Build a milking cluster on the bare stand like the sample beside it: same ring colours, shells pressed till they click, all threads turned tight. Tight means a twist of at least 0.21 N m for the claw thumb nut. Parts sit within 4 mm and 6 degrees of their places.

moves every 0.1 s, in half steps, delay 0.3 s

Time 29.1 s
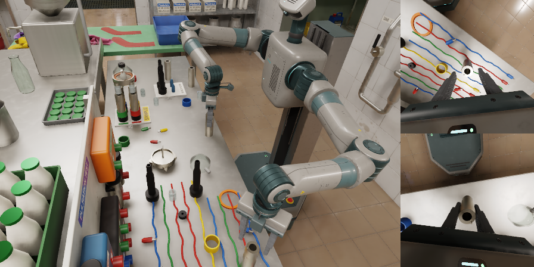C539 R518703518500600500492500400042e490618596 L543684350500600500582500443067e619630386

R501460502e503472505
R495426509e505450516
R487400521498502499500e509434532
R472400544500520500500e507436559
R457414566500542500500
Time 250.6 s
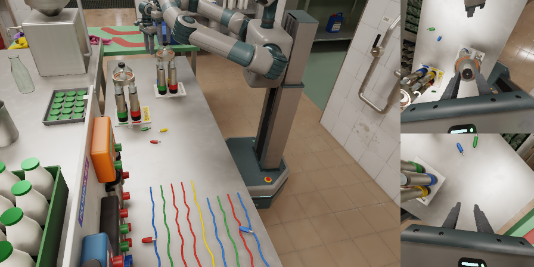C539 R424680673500600500432500573041e495613721 L455644623500600500574500567041e488599548

L505498497502354500500e506482499
L503498496502348500500
L505496497502346500500e508476500
L505498497500344500500
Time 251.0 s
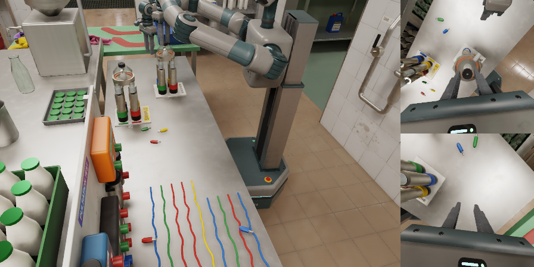C539 R424680673500600500432500573041e495613721 L455644623500600499536501593041e489596547

L505498497500344500500e509474504
L505498497500344500500
L503498496500344500500e511472504
L503496496500344500500
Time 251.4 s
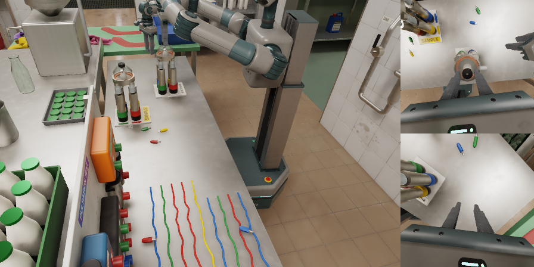C539 R424680673500600500432500573041e495613721 L455644623500600500444500583041e490592547

L504498499500344500500e515472509
L504498499500344500500
L504498501500344500500e516470511
L502498498500344502500
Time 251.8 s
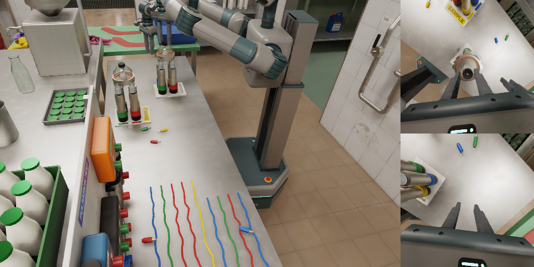C539 R424680673500600500432500573041e495613721 L455644623500600500401500512041e492587547

L502498498500344500500e518468514
L504498499500344500500
L502496498500344500500e521468516
L502496500500344502500
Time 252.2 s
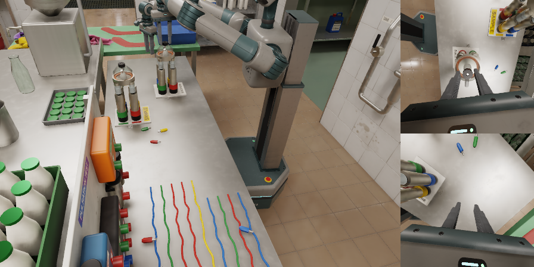C539 R424680673500600500432500573041e495613721 L455644623500600500426500433041e495581548

L502498500500344502500e522466521
L502498500500344500500
L500498498502344500500e526466523
L500498498502344500500
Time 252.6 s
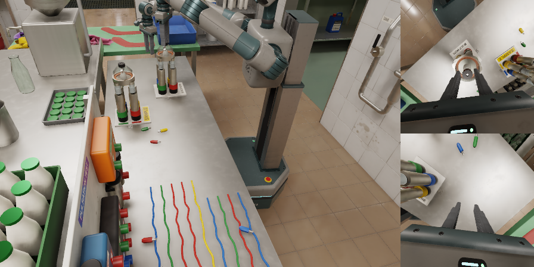C539 R424680673500600500432500573041e495613721 L455644624500600499503499400041e499576550

L500496498500350502500
L502496498500388502500e520478524
L503498496500434500500
hold
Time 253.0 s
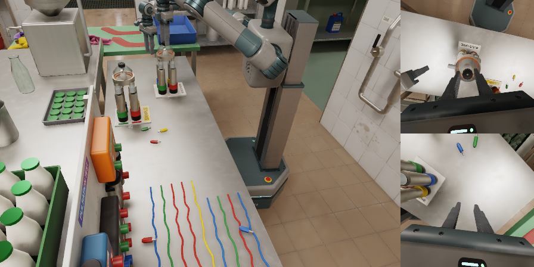C539 R424680673500600500432500573041e495613721 L455644624500600500570500429041e503570553

hold
hold
L502498498
L502498498500500502483
